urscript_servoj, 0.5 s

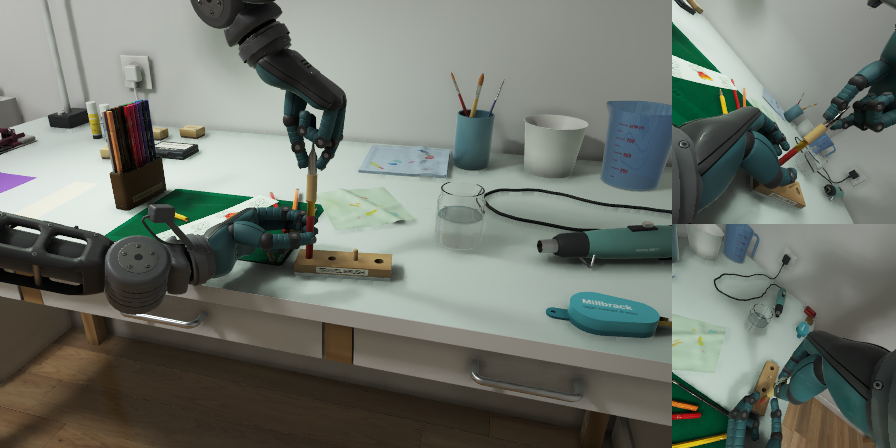R joints 92 26 -109 96 78 -103 155, 502 -148 153, -4 6 -100, 8 -99 -6, 1, tips 15 35 125, 16 58 125, 7 44 65, -10 42 58. L joints 27 16 -80 80 98 35 28, 485 -143 56, 28 -96 -3, -96 -28 1, 28, tips 15 -25 124, 21 -68 125, 4 -69 125, -10 -40 67. Torso joints 419. Base. Camera -123 -373 372, 86 27 -43, 29 -96 0
servoj([1.6042, 0.4459, -1.8964, 1.6783, 1.3594, -1.8053, 2.7125]) # right
rq_move(253) # right
set_thumb([0.015, 0.035, 0.125]) # right
set_index([0.016, 0.058, 0.125]) # right
set_middle([0.007, 0.044, 0.065]) # right
set_ring([-0.010, 0.042, 0.058]) # right
servoj([0.4763, 0.2870, -1.3882, 1.4038, 1.7059, 0.6062, 0.4935]) # left
rq_move(180) # left
set_thumb([0.015, -0.025, 0.124]) # left
set_index([0.021, -0.068, 0.125]) # left
set_middle([0.004, -0.069, 0.125]) # left
set_ring([-0.010, -0.040, 0.067]) # left
set_torso([0.419])
set_base([0.000, 0.000, 0.0000])

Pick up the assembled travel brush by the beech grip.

servoj([1.6040, 0.4586, -1.8931, 1.7181, 1.3623, -1.8146, 2.7399]) # right
rq_move(255) # right
set_thumb([0.017, 0.044, 0.122]) # right
set_index([0.017, 0.052, 0.123]) # right
set_middle([0.007, 0.044, 0.066]) # right
servoj([0.4640, 0.3244, -1.3434, 1.5264, 1.8304, 0.5828, 0.3334]) # left
rq_move(179) # left
set_thumb([0.016, -0.025, 0.124]) # left
set_middle([0.005, -0.069, 0.125]) # left
set_ring([-0.010, -0.040, 0.066]) # left
set_base([0.000, 0.000, -0.0001])
